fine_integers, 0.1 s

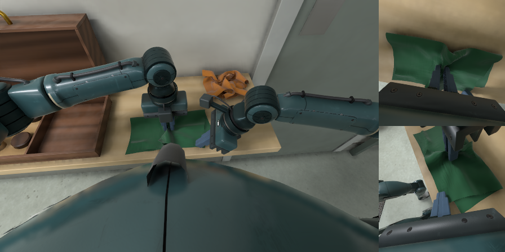R 345 -60 867, 10 53 -84, 98 -20 0, 0. L 407 29 876, 0 0 -100, 1 -100 0, 10. Base. Head -5 55. Camera 101 -6 1306, 57 -5 -82, -9 -100 0
34527,-6033,86704,-20974,-17193,-6151,0,40706,2906,87554,-31388,-205,-23,967,0,0,0,-888,9602

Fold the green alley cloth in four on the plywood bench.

34592,-6439,86605,-20983,-17194,-6122,0,40706,2906,87054,-31389,-199,-17,566,4,-2,0,-889,9599
